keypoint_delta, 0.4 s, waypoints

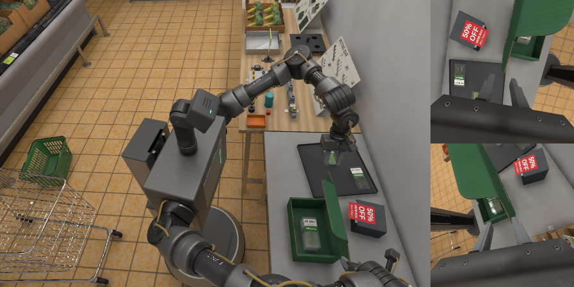R 372 851 181, 2 83 56, 96 14 -25, 41. L 417 854 553, 3 96 -26, -100 5 8, 33. Base. Camera 1961, -4 79 61, 100 5 0

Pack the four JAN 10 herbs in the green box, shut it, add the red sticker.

R504490518522542426513517446 L500502499 B500500500
